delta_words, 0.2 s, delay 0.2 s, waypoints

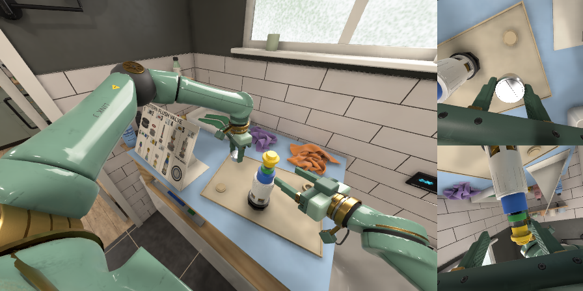R 205 336 272, -44 26 86, -89 0 -46, 75. L 71 399 435, 1 100 -1, -42 1 91, 48. Base. Camera 1444, 0 63 78, 100 0 0

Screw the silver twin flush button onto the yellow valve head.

R left 24 up 6 away 8 tipaway 3 ccw 3 tipleft 2 L right 5 up 46 near 13 tipaway 0 close 10 B500500500
